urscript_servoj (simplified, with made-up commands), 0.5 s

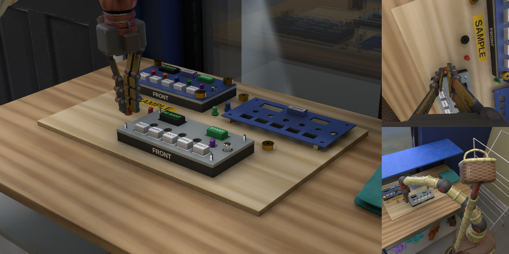R joints -45 36 20 60 0 64 133, 551 518 72, 0 -1 -100, 100 4 0, 9. Torso joints 51. Base. Camera -6 -603 589, 49 76 -42, 83 -55 -3
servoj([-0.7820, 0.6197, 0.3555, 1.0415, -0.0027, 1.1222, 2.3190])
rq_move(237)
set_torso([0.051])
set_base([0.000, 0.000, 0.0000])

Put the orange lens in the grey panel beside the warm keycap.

servoj([-0.6377, 0.5558, 0.3723, 1.1155, 0.0392, 1.1871, 1.9612])
rq_move(242)
set_base([0.000, 0.000, 0.0001])
